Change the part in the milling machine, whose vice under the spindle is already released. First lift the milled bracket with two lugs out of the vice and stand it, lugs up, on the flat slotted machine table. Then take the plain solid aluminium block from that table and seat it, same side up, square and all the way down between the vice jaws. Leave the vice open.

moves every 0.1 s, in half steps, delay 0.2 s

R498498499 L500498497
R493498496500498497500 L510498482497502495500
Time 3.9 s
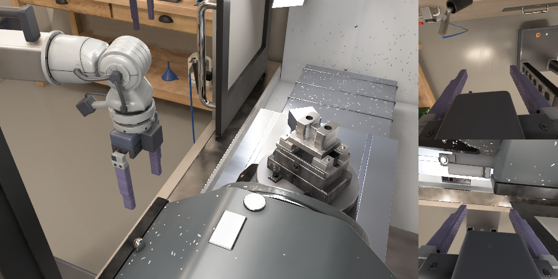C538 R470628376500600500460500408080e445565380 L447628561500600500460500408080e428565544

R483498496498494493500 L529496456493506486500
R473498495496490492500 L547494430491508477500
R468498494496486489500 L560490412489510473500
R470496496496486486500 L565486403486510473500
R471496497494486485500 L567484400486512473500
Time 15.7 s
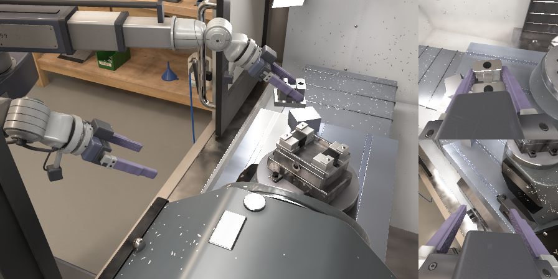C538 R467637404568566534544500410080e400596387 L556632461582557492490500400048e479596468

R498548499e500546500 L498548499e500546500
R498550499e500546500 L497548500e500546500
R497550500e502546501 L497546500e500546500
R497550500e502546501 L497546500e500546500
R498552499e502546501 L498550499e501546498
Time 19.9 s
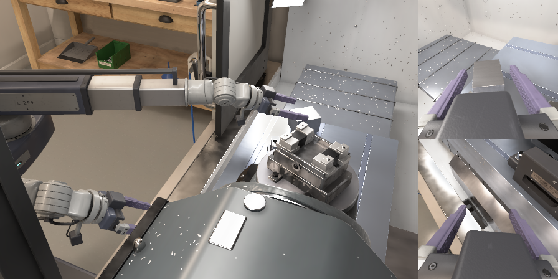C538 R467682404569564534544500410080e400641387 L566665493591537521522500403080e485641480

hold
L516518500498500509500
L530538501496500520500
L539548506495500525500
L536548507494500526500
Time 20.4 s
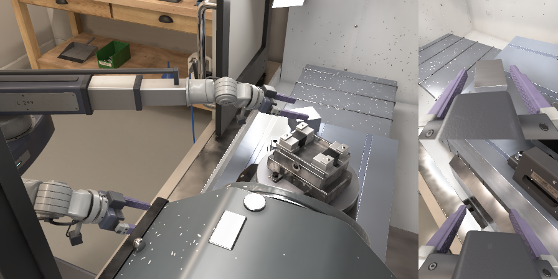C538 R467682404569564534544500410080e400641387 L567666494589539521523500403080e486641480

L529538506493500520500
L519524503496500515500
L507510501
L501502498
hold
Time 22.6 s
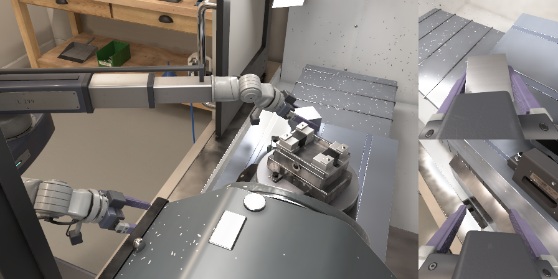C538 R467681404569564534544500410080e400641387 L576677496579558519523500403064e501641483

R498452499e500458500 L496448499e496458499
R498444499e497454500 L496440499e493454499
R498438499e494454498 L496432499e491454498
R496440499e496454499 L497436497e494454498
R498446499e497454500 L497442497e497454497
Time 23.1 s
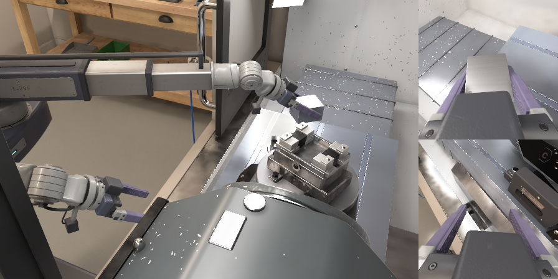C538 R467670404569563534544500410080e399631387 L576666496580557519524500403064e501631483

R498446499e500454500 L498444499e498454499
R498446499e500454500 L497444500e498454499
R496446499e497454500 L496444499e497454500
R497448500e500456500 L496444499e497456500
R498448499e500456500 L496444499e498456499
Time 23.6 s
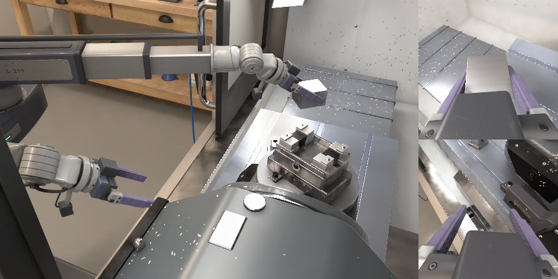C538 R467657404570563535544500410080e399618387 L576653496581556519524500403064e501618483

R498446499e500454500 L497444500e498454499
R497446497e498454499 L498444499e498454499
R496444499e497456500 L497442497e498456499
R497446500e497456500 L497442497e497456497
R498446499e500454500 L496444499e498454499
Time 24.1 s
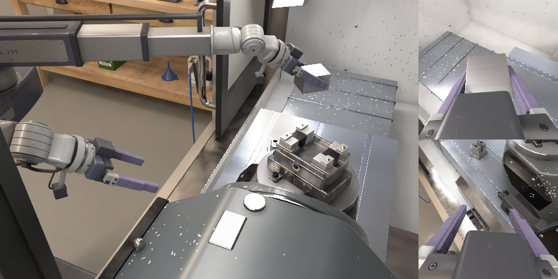C538 R467644404570563535544500410080e399606387 L577640496581556519524500403064e501606483

R498446499e500454500 L496444499e498454499
R497446497e498454499 L496442499e497454500
R496446499e500456500 L496444499e498456499
R498446499e500454500 L497444497e498454499
R498446499e500454500 L498442499e498454499
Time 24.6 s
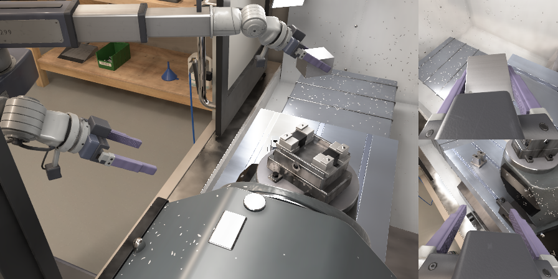C538 R467632404570563535544500410080e399593387 L576628496581556519523500403064e500593483

R498448499e500456500 L497444497e498456499
R496450499e500454500 L496448499e500454500
R496456499e503454503 L496454499e503454500
R497466500e503464503 L497464500e503464500
R498480499e502480501 L497476497e503480500
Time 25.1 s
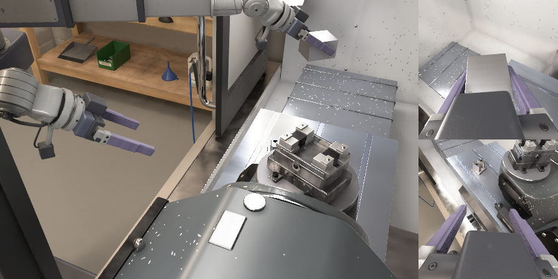C538 R467620404569563534544500410080e399581387 L576615496580557519523500403064e501581483

R498492499 L497488497
R497496497
hold
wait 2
L490494468500510500500
L484494432500520500500
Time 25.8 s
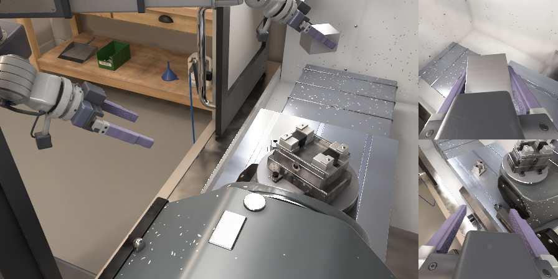C538 R467616404569564534544500410080e400575387 L577612496580558519523500403064e501575483

L475494401500528500500
L472494386500534500500
L473496379500538500500
L473496379500538500500
L472496380500538500500
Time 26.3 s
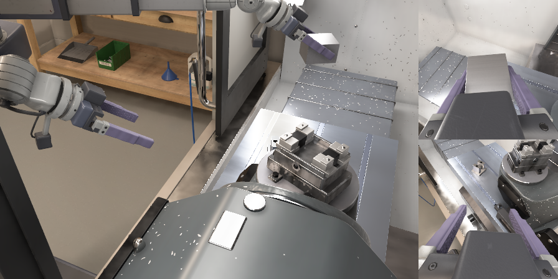C538 R467616404569564534544500410080e400575387 L573612477582557504505500400064e496575475

L470496379500538500500
L469496378500538500500
L470496379500538500500
L470496379500538500500
L469496378500538500500
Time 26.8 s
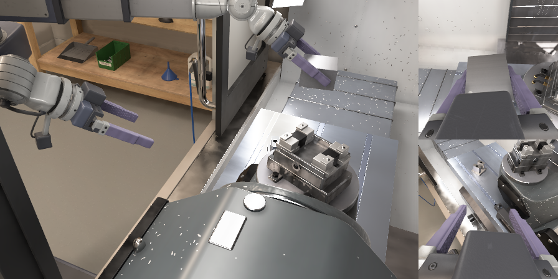C538 R467616404569564534544500410080e400575387 L566612446578557476471500404064e492575463

L467496379500538500500
R497498500 L468496382500538500500
L470496386500536500500
L474496400500532500500
L479496422499526502500
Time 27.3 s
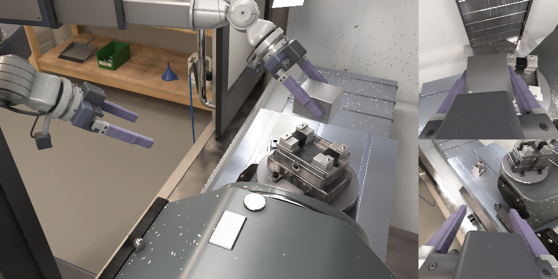C538 R467616404569564534544500410080e400575387 L558612414566557451440500420064e492575450

L484496450499518502500
L489494475
hold
hold
hold
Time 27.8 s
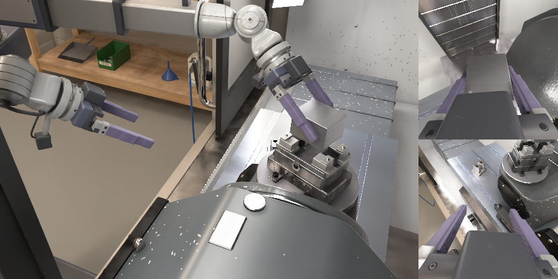C538 R467616404569564534544500410080e400575387 L554612396555557439426500433064e495575441

L500496500
L503496500
hold
hold
L497496500
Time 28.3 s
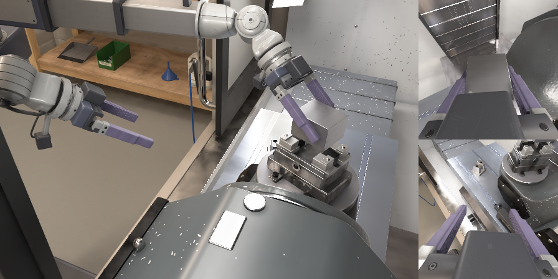C538 R467616404569564534544500410080e400575387 L555612396555557439426499433064e496575441

hold
hold
L496496502
L493496502
hold
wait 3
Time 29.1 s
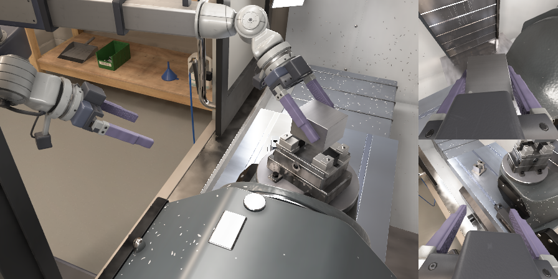C538 R467616404569564534544500410080e400575387 L554612396555557439426499433064e496575441

hold
L496496502
L495496503
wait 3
R497502500e500506500 L499500502e500506503
R497514500e500518500 L497512500e500518503
R497526500e500530500 L497524500e499530502
R498528499e500532500 L497526500e499532502
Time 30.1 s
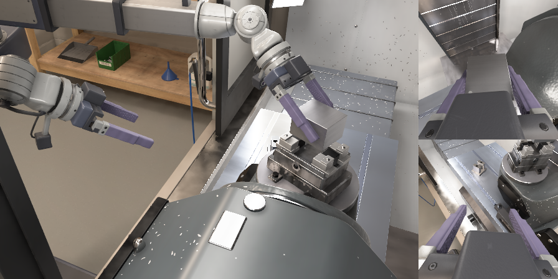C538 R467616404569564534544500410080e400576387 L554612397555557439426499433064e495576441

R498518499e500520500 L497514500e500520500
R497504500e500508500 Le500508500
Re499502502 L497498500500502500500
hold
hold
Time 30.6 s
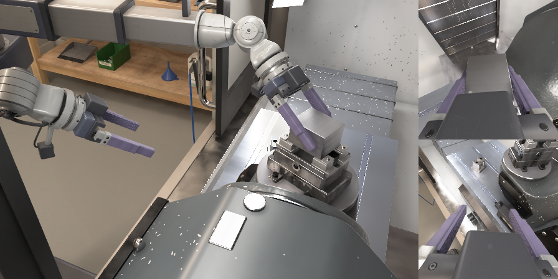C538 R467621404568565534544500410080e400581387 L554617397555557439426500433064e495581441

hold
L500500500500500500517
hold
hold
hold
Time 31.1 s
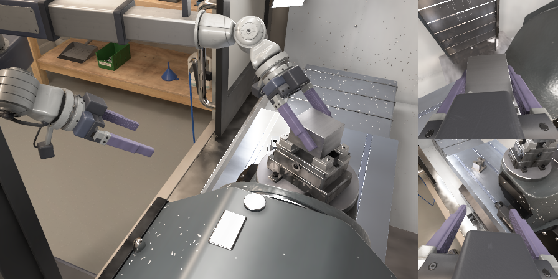C538 R467621404569564534544500410080e400581387 L554617397555557439426500433064e496581441

hold
hold
L493494505498500499500
L478486521495500496500
L462478539492500494500
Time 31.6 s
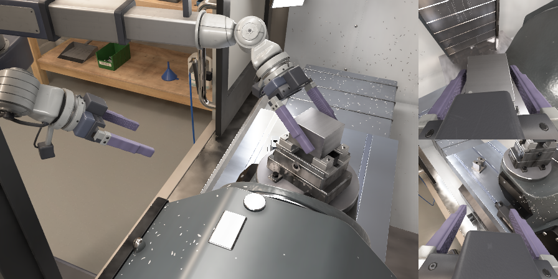C538 R467621404569564534544500410080e400581387 L554617397555557439425500433080e496581441

L448474556491500490500
L441472565491500490500
L437476567491500492500
L439482564494500495500
L452488551495500496500
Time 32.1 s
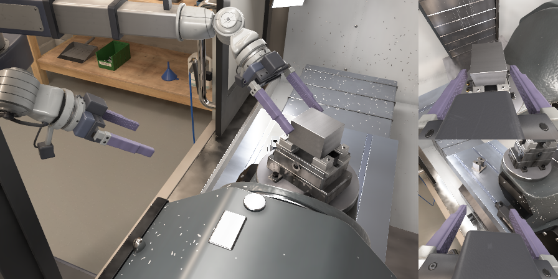C538 R467621404569564534544500410080e400581387 L544612408558550435426500433080e483581453

L468492536497500497500
L483496517
hold
hold
hold
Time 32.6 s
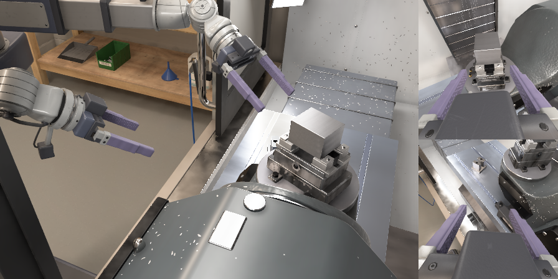C538 R467621404569564534544500410080e400581387 L534610420560545434426500433080e471581464

hold
hold
L501498498
hold
hold
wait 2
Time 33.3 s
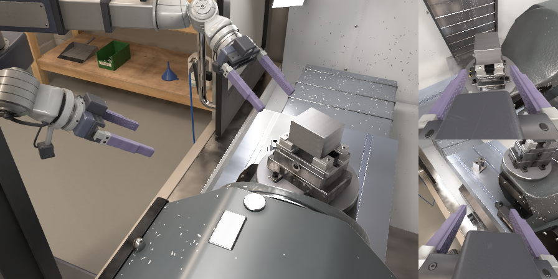C538 R467621404569564534544500410080e400581387 L534610419559545434426500433080e472581464

hold
hold
hold
hold
hold
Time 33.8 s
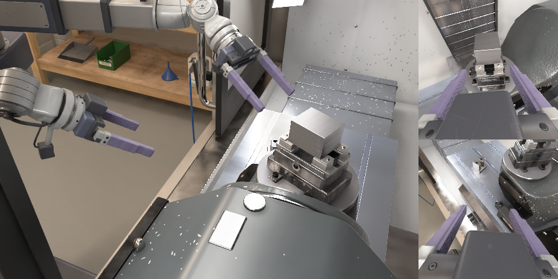C538 R467621404569564534544500410080e400581387 L534610419559545434426500433080e472581464

hold
hold
hold
hold
hold
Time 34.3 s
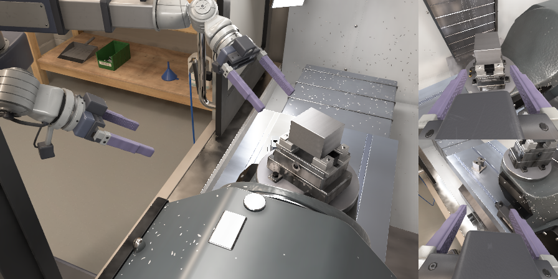C538 R467621404569564534544500410080e400581387 L534610419559545434426500433080e472581464

done
